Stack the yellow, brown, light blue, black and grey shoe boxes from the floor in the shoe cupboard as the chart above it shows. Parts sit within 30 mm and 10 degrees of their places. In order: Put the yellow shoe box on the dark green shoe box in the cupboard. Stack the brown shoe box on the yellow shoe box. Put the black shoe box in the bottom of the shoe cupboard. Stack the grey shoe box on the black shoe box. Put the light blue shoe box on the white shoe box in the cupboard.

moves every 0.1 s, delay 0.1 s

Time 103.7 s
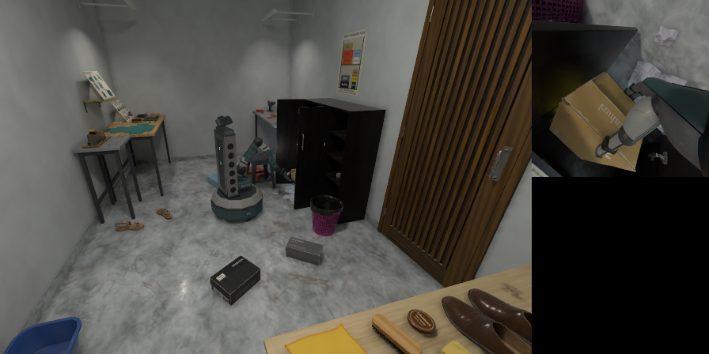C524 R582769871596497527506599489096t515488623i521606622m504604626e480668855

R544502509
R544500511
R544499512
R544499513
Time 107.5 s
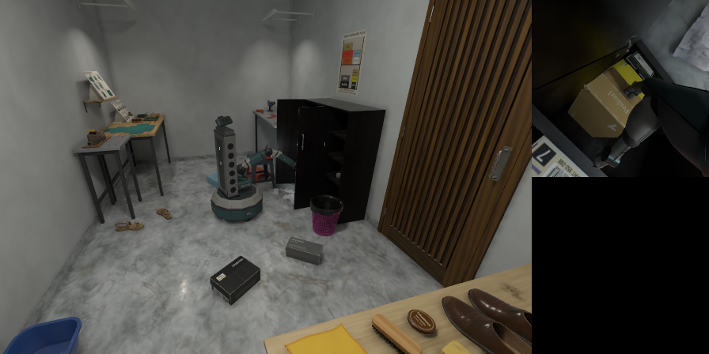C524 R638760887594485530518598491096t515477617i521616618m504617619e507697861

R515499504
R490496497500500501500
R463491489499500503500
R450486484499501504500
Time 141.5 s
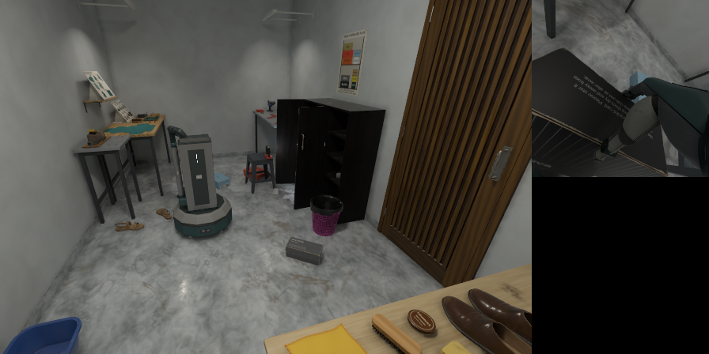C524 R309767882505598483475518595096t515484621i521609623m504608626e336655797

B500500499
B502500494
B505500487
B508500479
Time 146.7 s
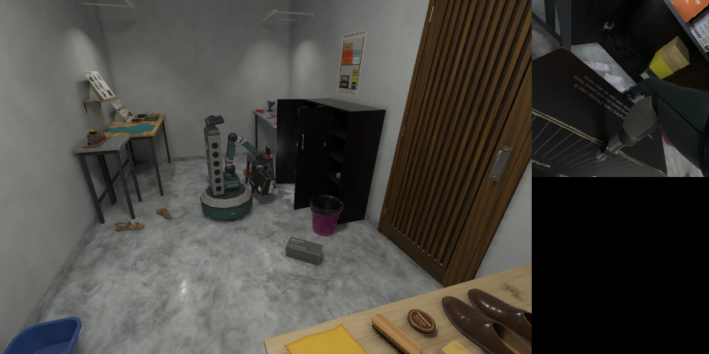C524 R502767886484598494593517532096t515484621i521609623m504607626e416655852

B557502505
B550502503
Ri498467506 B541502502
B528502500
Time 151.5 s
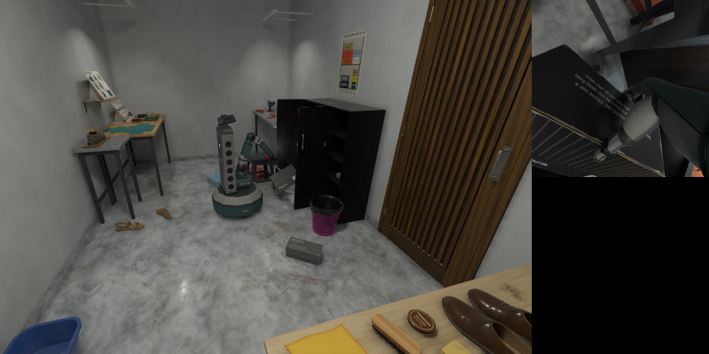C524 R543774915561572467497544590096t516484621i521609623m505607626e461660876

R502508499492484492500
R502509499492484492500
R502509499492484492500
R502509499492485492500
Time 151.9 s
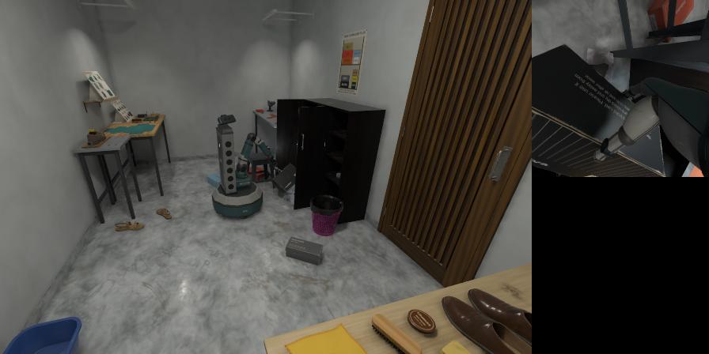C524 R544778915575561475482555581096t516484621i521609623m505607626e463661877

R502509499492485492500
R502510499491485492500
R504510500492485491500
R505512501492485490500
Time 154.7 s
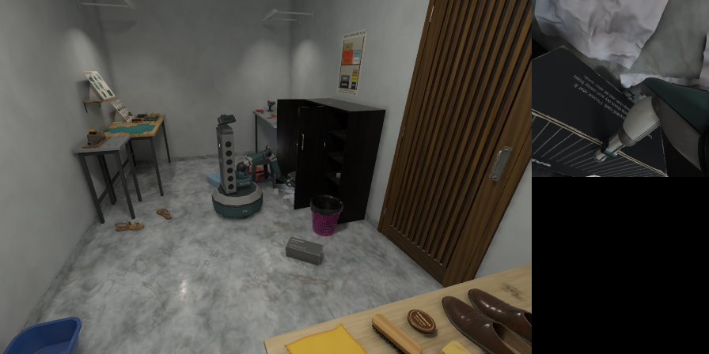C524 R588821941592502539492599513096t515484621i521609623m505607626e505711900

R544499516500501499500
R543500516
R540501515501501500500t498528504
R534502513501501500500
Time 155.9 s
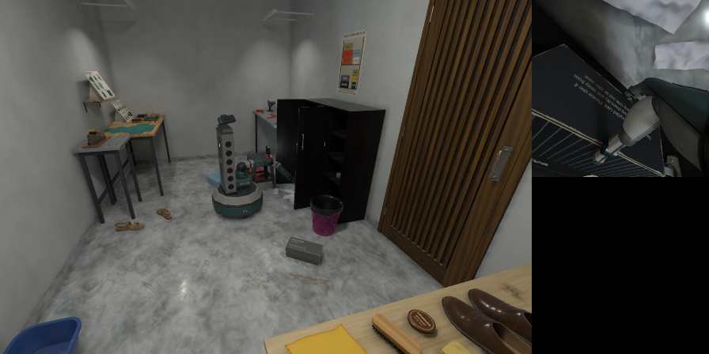C524 R616828951593503537492599513096t515481620i521609623m505608626e510739901

Rt499495497i500505497m500505497
Rt500493495i500513492m500510493
R500500500t499497497i500511492m500508495
Rt500500499i500509492
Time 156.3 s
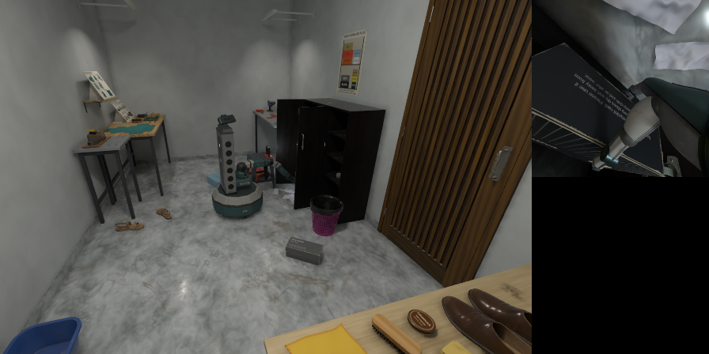C524 R616827951593502537493599513096t515474616i521615620m505615621e510739901

Ri500500498
Rt501501501i500498501
hold
hold
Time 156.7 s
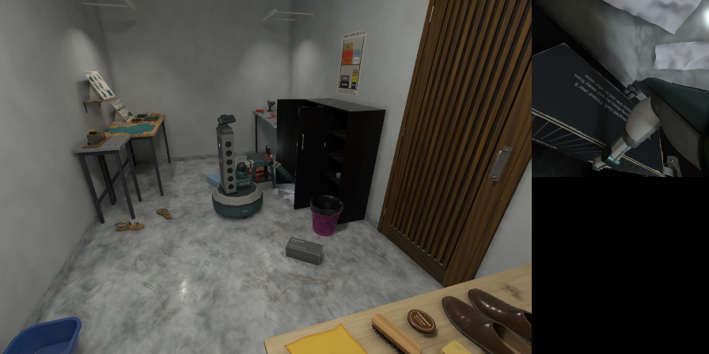C524 R616828951593502537493599513096t515476617i521618617m505618619e510739901

Rt500501500
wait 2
R487499496
R476497493501499499500
R478484495503499494500
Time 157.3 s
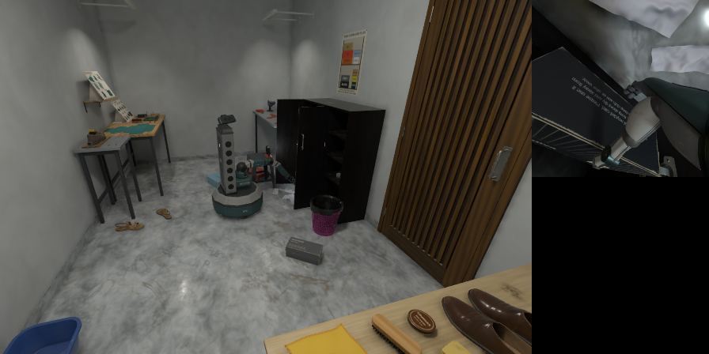C524 R612827950593502537493599513096t515477617i521617617m505618619e510736901

R487473498505499490500
R500471502505500490500
R511478505504500493500
R517487506502501496500
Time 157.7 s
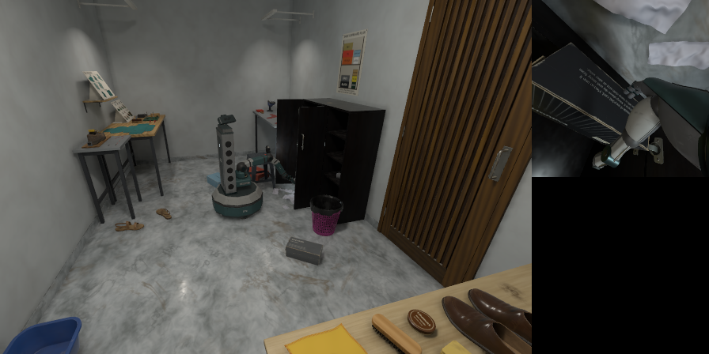C524 R609817950592488537505598520096t515477617i521617617m505618619e509726901

R520495506
R520499506
R520500506
R520500506m499499499
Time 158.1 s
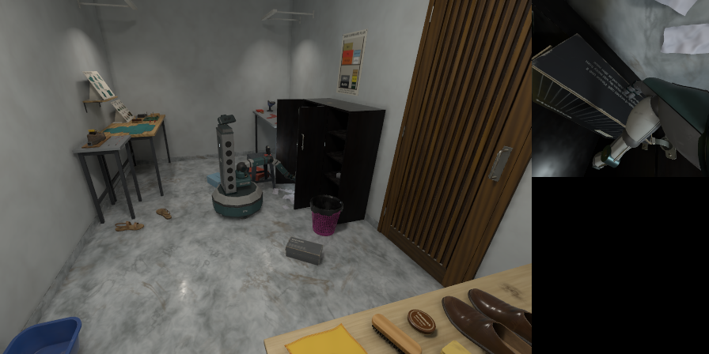C524 R617814953592486537507598521096t515477617i521617617m505618619e509731901

R515500504500501500500
R490496497500500501500
R463491489499499503500
R449486485498498504500
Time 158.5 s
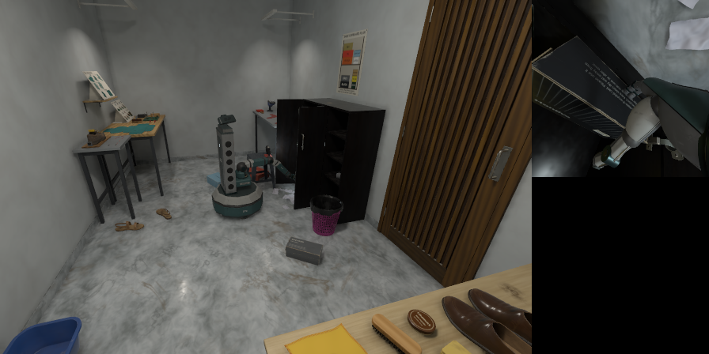C524 R617813953592487537506598520096t515477617i521617617m504617618e510734901

R448485485497498505500
R455484487497498505500
R463484490497499505500
R474488493498499504500
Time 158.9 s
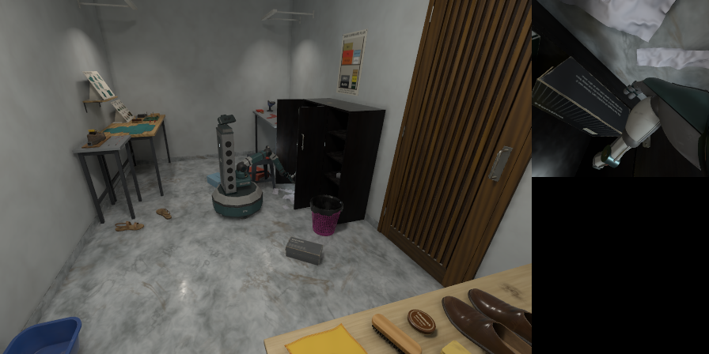C524 R595807946592496539498599516096t515477617i521617617m504617618e503707900

R483492495499499503500
R491497497499500502500
R496498499
hold
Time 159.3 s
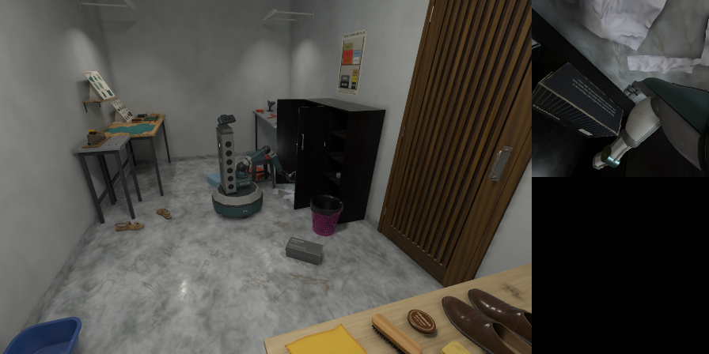C524 R591805945592499540494599515096t515477617i521617617m504617618e501702899

R499499500
hold
hold
hold
R475482487502504508500t500497498i500503498m500503498
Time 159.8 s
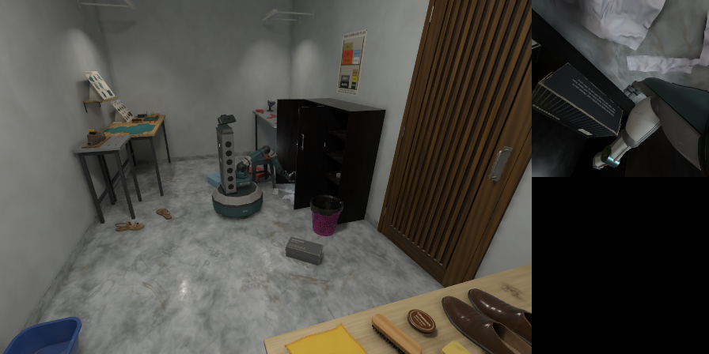C524 R590804945592499540495599515096t515477617i521617617m504617618e501702899

R449463474503508517500t499494497i500506496m500506496
R439453469504511520500t500494496
R439456468503512521500t500496497i500505496m501506496
R439456468502513521500t501496497i500504497
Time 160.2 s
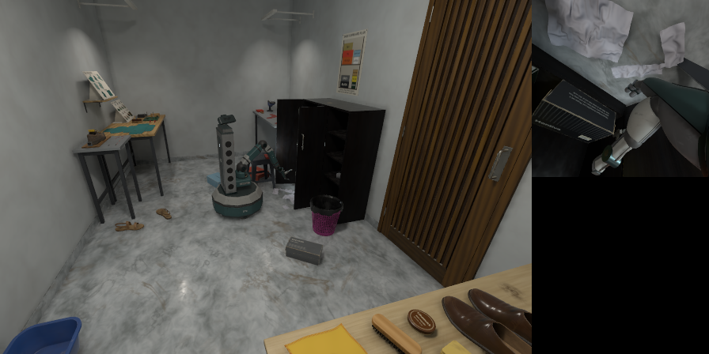C524 R573793936594516531478595520096t515471614i521622614m504622615e489681893

R440456468502515521500t500496496i500505495m500505496
R442458469503519521500t500496496m500504497
R445460470503523522500t500496495i500504496m500504496
R455467473504526521500
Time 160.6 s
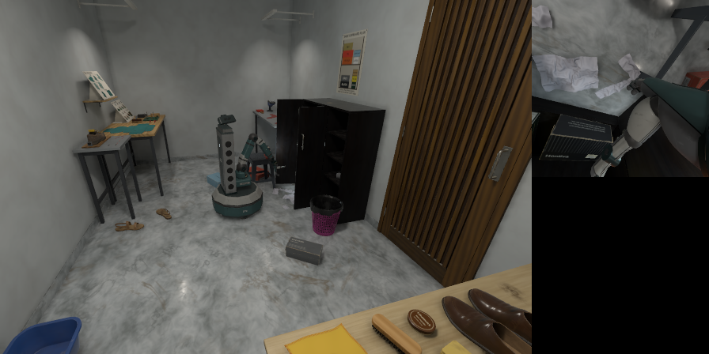C524 R547775921590543512456584532096t515466609i521627609m504628611e463661879

R465474478504529519500m500501499
R475482483504531518500
R484488487504532516500
R489492489503533514500
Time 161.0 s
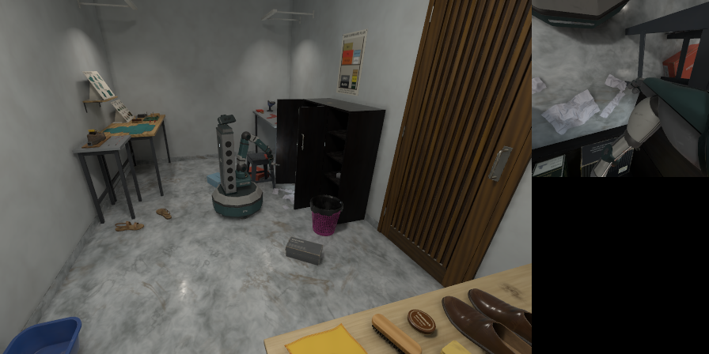C524 R529764910569568478454566559096t515464606i521630607m504630608e448655869

R491494490503533513500
R492494491502533511500
R493495491501533511500
R493495491501534510500
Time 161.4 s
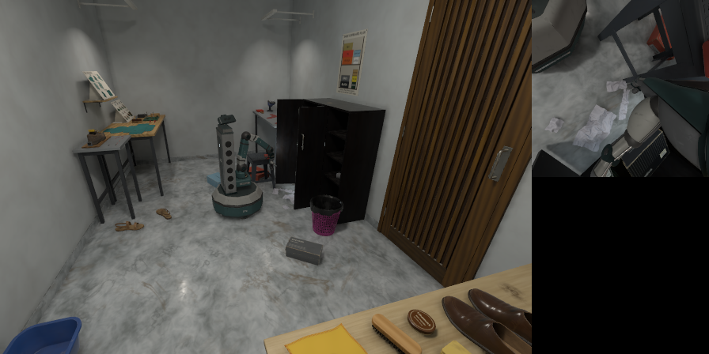C524 R525762905543579456474558577096t515464606i521630607m504630609e449656869

R493495490500534509500
R493495490499534509500
R493496490499534509500
R493496490498534508500
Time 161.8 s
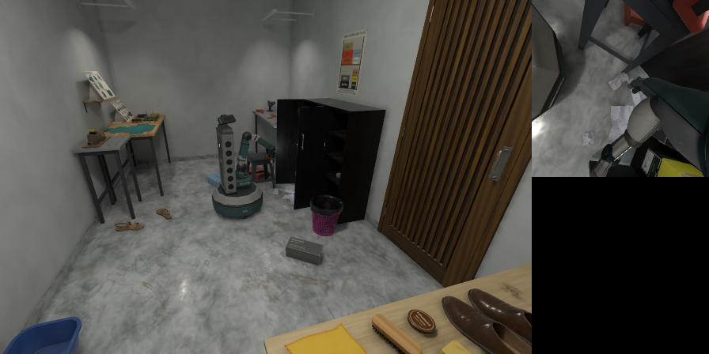C524 R520760901505582444507556582096t515464606i521630607m504630609e451656870

R493496490497533507500
R493496490497533507500
R493496489496534507500
R492497489495534506500
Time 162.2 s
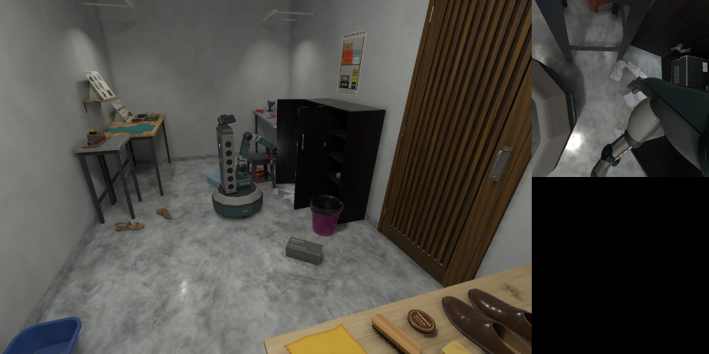C524 R515758897468579448540561568096t515464606i521630607m504630609e453656869

R491497489495533506500
R491496490494533506500
R491497490494531505500
R494498494496519503500
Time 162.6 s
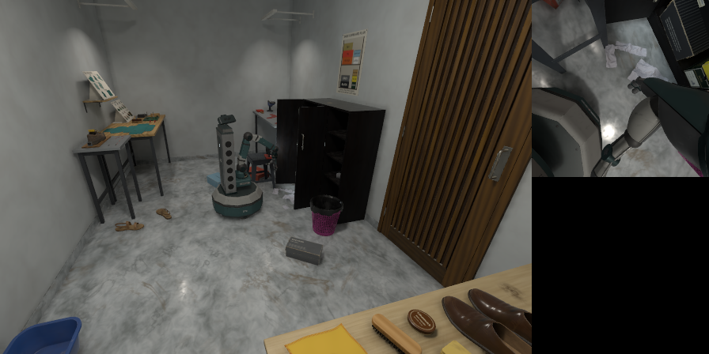C524 R511756892438571466561570537096t515464606i521630607m504630609e454657868

R498499499498507502500
hold
hold
hold
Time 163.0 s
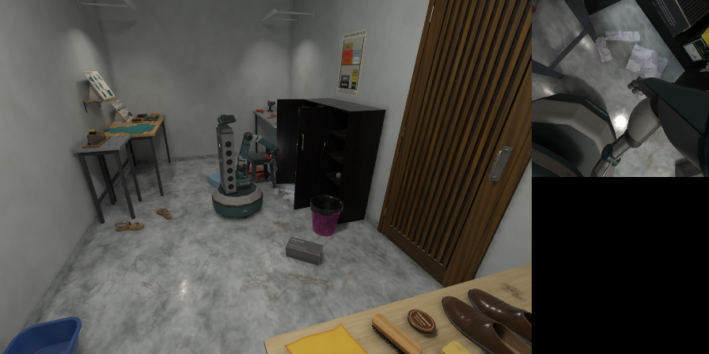C524 R509755891431568475564574523096t515464606i521630607m504630609e454657867

B500500497
B500500492
B500500486
B500500480
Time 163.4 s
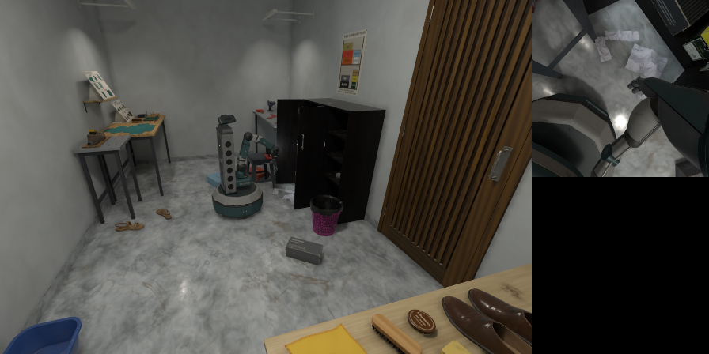C524 R510755889430568477564574522096t515464606i521630607m504630609e455657867

B500500475
R500500499 B500500469
B500500464
B500500458
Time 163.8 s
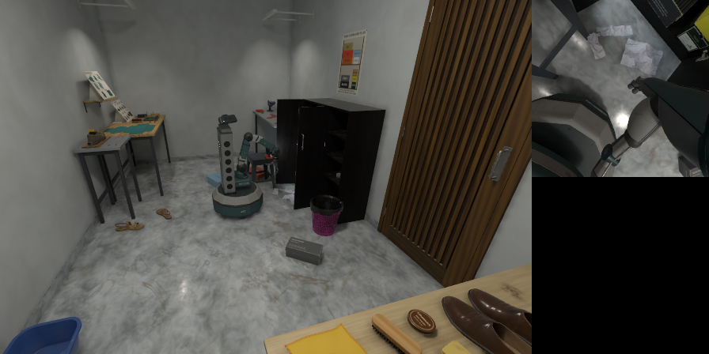C524 R512755882429568482566573517096t515464606i521630607m504630609e455657865

B500500454
B500500449
B500500444
B500500440
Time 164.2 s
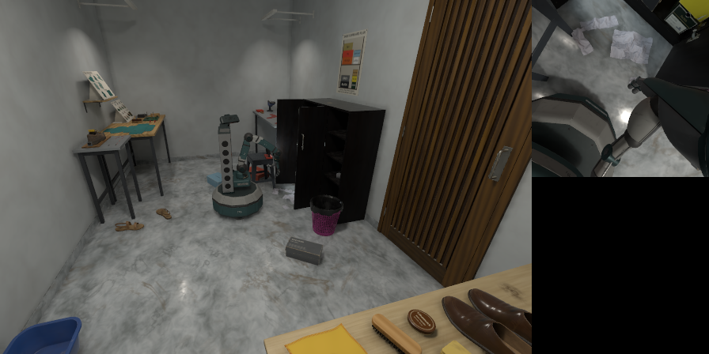C524 R515755869427568492567573507096t515464606i521630607m504630609e456657860

R500500499 B500500436
B500500432
B500500429
B500500426
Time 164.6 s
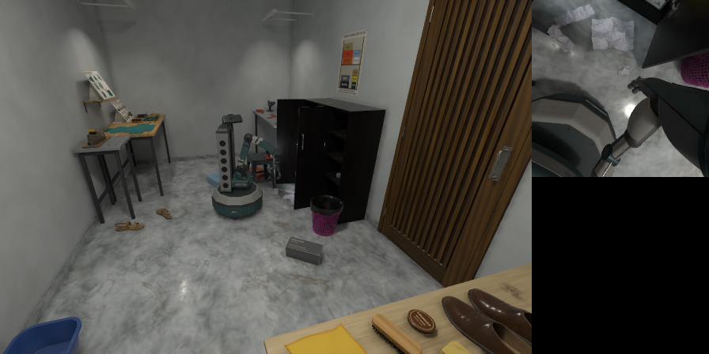C524 R516755850427568507568573494096t515464606i521630607m504630609e456657853

B500500423
B500500420
B500500418
B500500416
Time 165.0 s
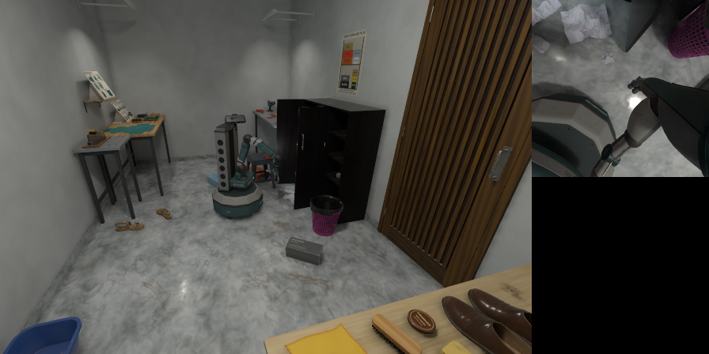C524 R512755828430568524564574478096t515464606i521630607m504630609e455657845

B500500415
B500500414
B500500414
B500500413
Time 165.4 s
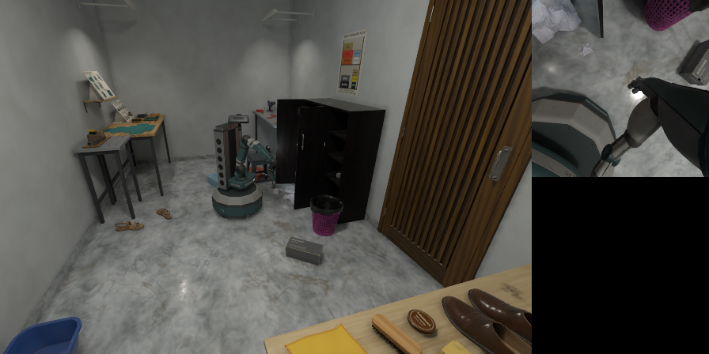C524 R502755806439568541557574463096t515464606i521630607m504630609e451657837

B500500414
B500500414
B500500415
B500500416
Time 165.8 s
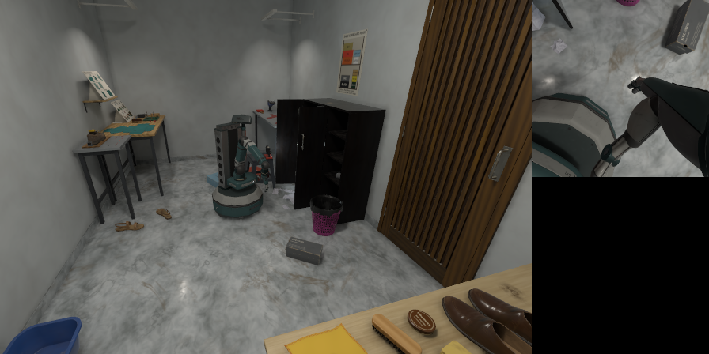C524 R487755786451568555545574449096t515464606i521630607m504630609e446657829

B500500418
B500500421
B500500423
B500500426
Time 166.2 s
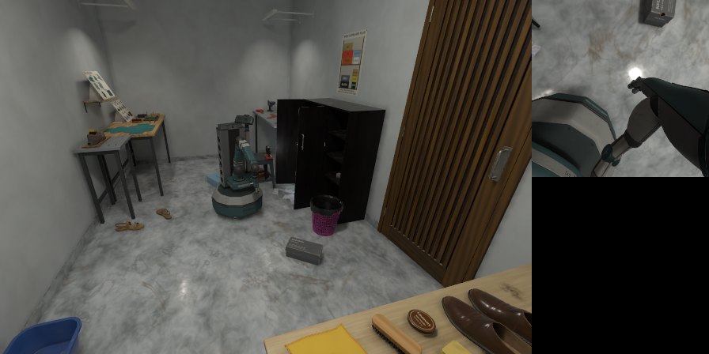C524 R468755772466568565531574440096t515464606i521630607m504630609e439657824

B500500429
B500500433
B500500436
B500500440
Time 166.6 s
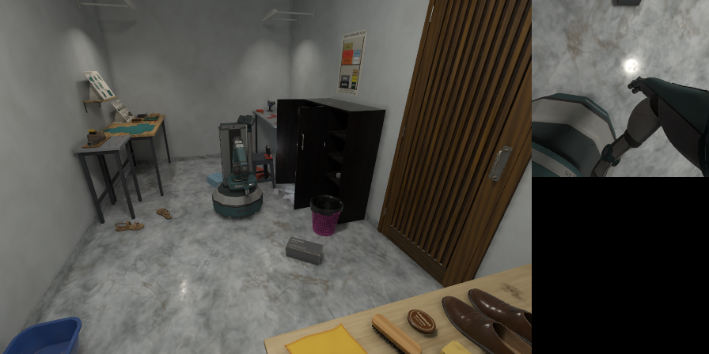C524 R450755764480568571518574435096t515464606i521630607m504630609e432657821

B500500445
B500500450
R501500500 B500500454
B500500459
